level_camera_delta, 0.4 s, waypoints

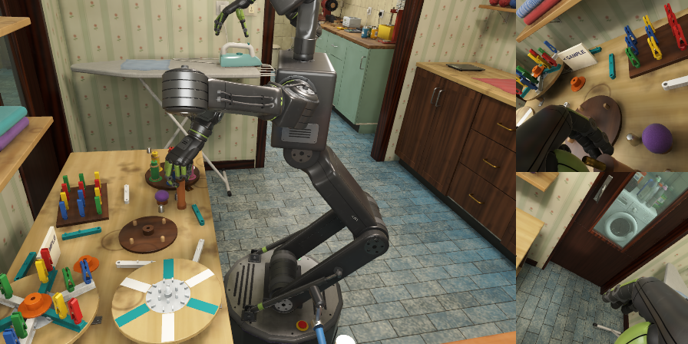R -92 231 1548, 0 100 0, -100 0 6, 96, tips 15 -12 123, 21 106 124, 4 106 125, -13 107 122, -28 104 102. L -201 559 936, -1 100 0, 69 0 73, 23, tips 15 -27 124, 24 -65 125, 6 -65 126, -10 -40 67, -22 -39 60. Base. Camera 1437, 3 49 87, 100 -5 0

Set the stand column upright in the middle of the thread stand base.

R500500500 L500487501500500500483t501490498i499504499m500505498r500500496l501500496 B500500500
